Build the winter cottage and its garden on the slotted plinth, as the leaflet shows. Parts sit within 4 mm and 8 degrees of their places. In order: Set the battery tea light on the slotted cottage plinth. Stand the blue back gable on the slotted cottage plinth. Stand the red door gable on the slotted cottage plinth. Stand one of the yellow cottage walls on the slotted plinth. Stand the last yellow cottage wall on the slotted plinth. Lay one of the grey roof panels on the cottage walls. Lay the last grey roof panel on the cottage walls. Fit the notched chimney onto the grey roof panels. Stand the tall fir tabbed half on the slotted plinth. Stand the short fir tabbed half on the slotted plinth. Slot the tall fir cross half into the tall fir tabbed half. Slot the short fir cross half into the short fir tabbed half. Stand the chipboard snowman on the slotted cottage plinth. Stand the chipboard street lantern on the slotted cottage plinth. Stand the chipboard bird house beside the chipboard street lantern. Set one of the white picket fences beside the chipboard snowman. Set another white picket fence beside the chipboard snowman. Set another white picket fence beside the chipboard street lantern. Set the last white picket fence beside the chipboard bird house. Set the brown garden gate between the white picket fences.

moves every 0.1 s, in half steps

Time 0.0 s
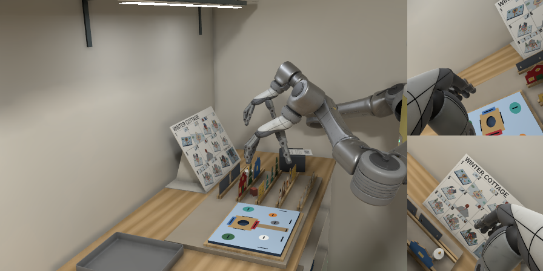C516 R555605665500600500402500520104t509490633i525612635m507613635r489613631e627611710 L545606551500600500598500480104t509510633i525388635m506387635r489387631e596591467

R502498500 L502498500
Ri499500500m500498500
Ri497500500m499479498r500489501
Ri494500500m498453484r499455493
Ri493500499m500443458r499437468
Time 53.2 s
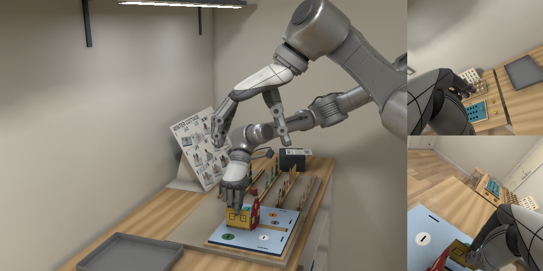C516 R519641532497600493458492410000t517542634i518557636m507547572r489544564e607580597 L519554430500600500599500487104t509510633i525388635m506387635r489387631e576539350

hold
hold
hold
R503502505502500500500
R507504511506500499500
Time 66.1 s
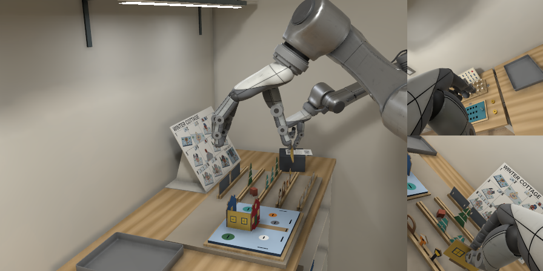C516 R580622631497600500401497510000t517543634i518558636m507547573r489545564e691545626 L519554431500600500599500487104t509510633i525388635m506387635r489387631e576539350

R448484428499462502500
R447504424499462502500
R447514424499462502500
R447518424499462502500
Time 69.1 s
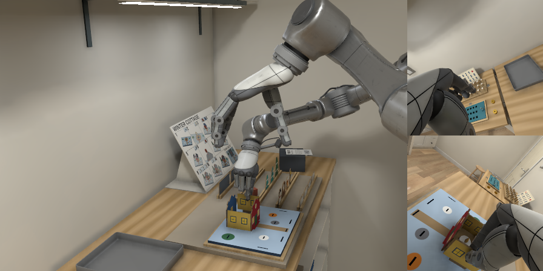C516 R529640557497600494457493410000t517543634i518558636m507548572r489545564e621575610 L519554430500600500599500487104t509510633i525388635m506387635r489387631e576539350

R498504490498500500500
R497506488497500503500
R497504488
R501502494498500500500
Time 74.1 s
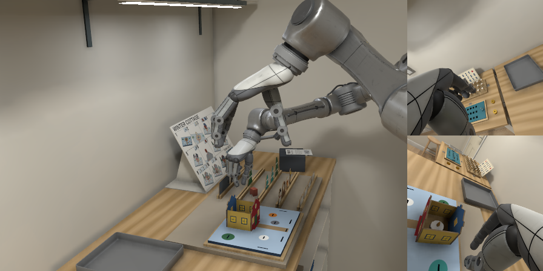C516 R524634572496600494421493439004t516536634i517565636m506547580r489544571e629574615 L519554430500600500599500487104t509510633i525388635m506387635r489387631e576539350

R487504552502538500500
R487504552502538500500
R486504553501538498500
R487504552501540498500
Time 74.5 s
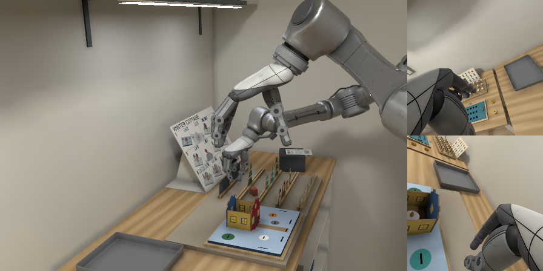C516 R521635585496600496406495467004t516536634i517565636m506547580r489544571e632577614 L519554430500600500599500487104t509510633i525388635m506387635r489387631e576539350

R487504550504540499500
R487504552504538499500
R486504553501538498500
R486504553501538498500
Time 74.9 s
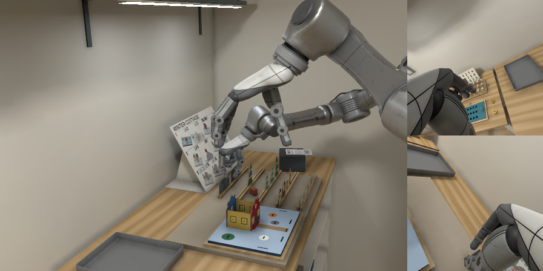C516 R517636596497600498400497495004t516536634i517565636m506547580r489544571e631581611 L519554430500600500599500487104t509510633i525388635m506387635r489387631e576539350

R487504550503538497500
R487506550504540499500
R485506551504540499500
R487510548501536498500
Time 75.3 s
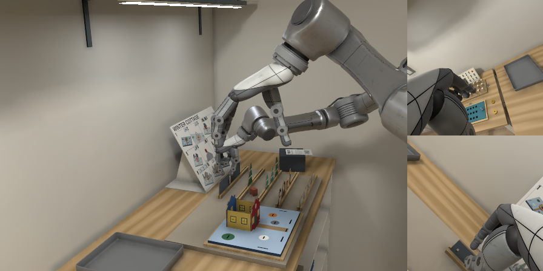C516 R514638606498600499402499521004t516536634i517565636m506547580r489544571e628585608 L519554430500600500599500487104t509510633i525388635m506387635r489387631e576539350

R489516540501530498500
R494518528502522500500
R499512513502512500500
hold
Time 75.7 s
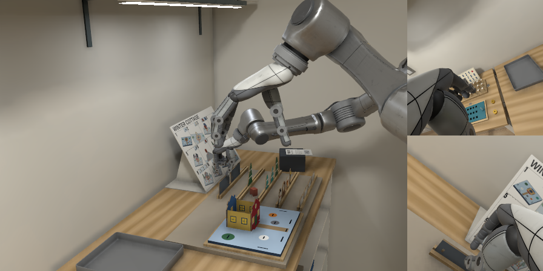C516 R512641614499600499408500540004t516536634i517565636m506547580r489544571e625587604 L519554430500600500599500487104t509510633i525388635m506387635r489387631e576539350

hold
hold
hold
hold
Re493522477
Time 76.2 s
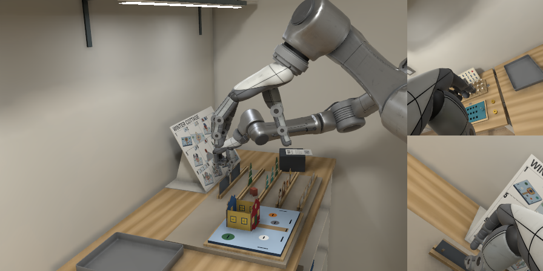C516 R512641614500600500408500540004t516536634i517565636m506547580r489544571e625587604 L519554430500600500599500487104t509510633i525388635m506387635r489387631e576539350

R502496500e490540457
R501498498e488546449
Re484542448
Re486532456
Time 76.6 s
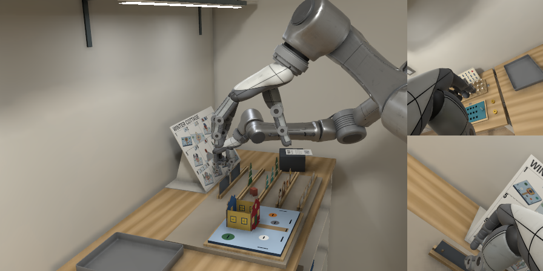C516 R512641614499600500408500540004t516536634i517565636m506547580r489544571e624596595 L519554430500600500599500487104t509510633i525388635m506387635r489387631e576539350

R504500499
hold
hold
hold
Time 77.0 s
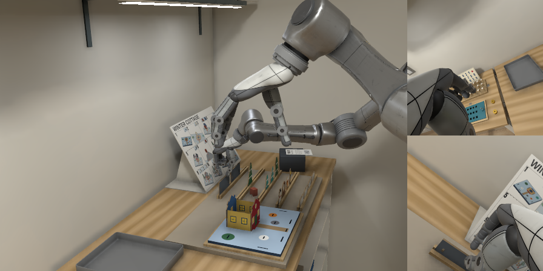C516 R512641614500600500408500540004t516536634i517565636m506547580r489544571e623598592 L519554430500600500599500487104t509510633i525388635m506387635r489387631e576539350

hold
R502508500
R502520500500502500500t500502500i500498500
R501526498t501505500i501495500
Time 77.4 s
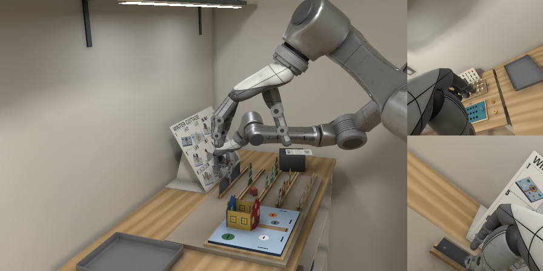C516 R512644614500600500409500541003t516537634i517564636m506547580r489544571e623598592 L519554430500600500599500487104t509510633i525388635m506387635r489387631e576539350

R501524498i501495500
R501514498t501504500i501494500
R504504499t501504500i500495500
Rt501504500i500495500
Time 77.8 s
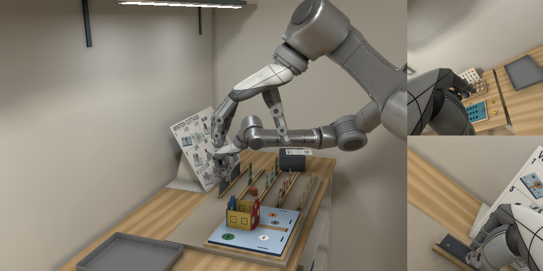C516 R512647614500600500409500541000t517541634i518559636m506547580r489544571e623599591 L519554430500600500599500487104t509510633i525388635m506387635r489387631e576539350

Rt500501499i500497499
R502498500t500505498i501493497m500500498r500500498
Rt500508497i501493497m500500496r500500497
R502494500t501510497i501497498r500500497
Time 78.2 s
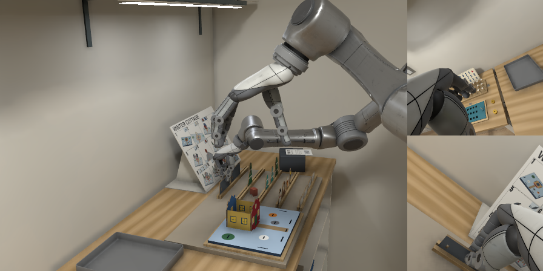C516 R512647614500600500409500541000t517540635i518554635m506547577r489544569e623599591 L519554430500600500599500487104t509510633i525388635m506387635r489387631e576539350

R502476500500498500500t501509497m501500497r500500497
R503458497499496502500t501509497m501500497r500500497
R505446485496486511500
R508446473494476518500m500500497r500500497
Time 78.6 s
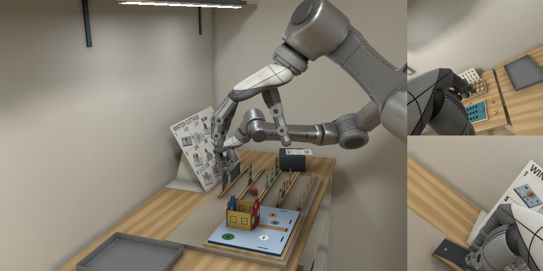C516 R512640613497600499407497536000t517540634i519554635m507547574r489544566e625598593 L519554430500600500599500487104t509510633i525388635m506387635r489387631e576539350

R509450461491470523500
R511460450489470523500m500500497r500501497
R510466446489470523500
R510472444489470523500m500501498r500501499
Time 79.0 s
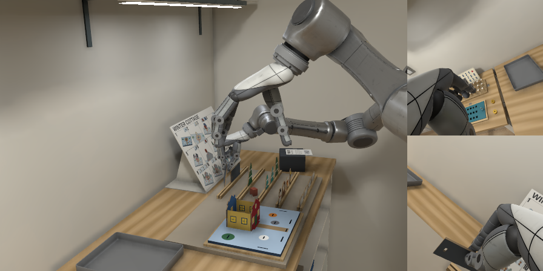C516 R513630601480597489403481514000t517540634i519554635m507547570r489545562e634599597 L519554430500600500599500487104t509510633i525388635m506387635r489387631e576539350

R511476440489470523500
R511478440491470523500
R511478440491470523500
R511482440489470523500
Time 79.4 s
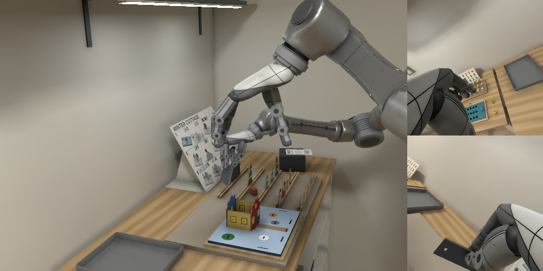C516 R515626588468592478406466495000t517540634i519554635m507548570r489545562e641599599 L519554430500600500599500487104t509510633i525388635m506387635r489387631e576539350

R511484440489468523500
R510486438489468523500
R508486439489470523500
R508486439489470523500
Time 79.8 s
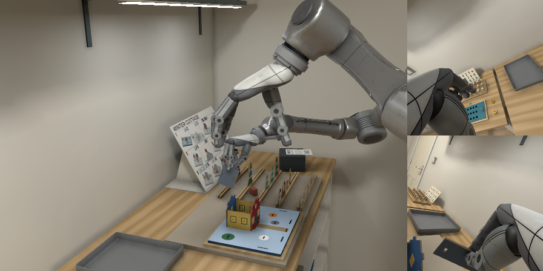C516 R516623575460584463416450478000t517540634i519554635m507548570r489545562e644597602 L519554430500600500599500487104t509510633i525388635m506387635r489387631e576539350

R508488439489470523500
R508490439489470523500
R508490439489470523500
R508490439491468523500
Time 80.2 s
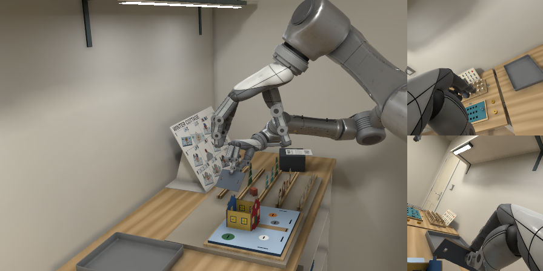C516 R518621561456574449432435465000t517540634i519554635m507548570r489545562e643598601 L519554430500600500599500487104t509510633i525388635m506387635r489387631e576539350

R508492437491468523500
R510496436489470523500
R510502436489470523500
R511510440491470523500
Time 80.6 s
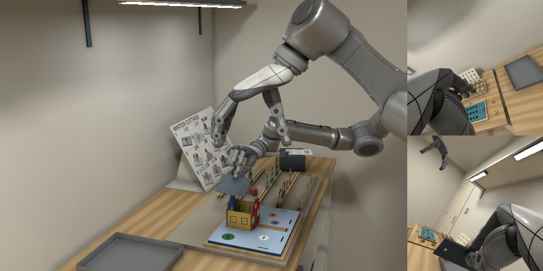C516 R519620548457562435453423457000t517540634i519554635m507548570r489545562e638605592 L519554430500600500599500487104t509510633i525388635m506387635r489387631e576539350

R510522446490468521500
R510536457490470521500
R509546477492474518500t503509498i500499499r500501499
R510546498495480513500
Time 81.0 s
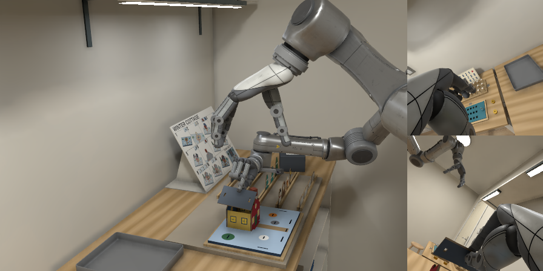C516 R521628540463552423474415455000t517540635i518555635m507548570r489546562e629608581 L519554430500600500599500487104t509510633i525388635m506387635r489387631e576539350

R507526504497488507500
R505508503499496502500
hold
hold
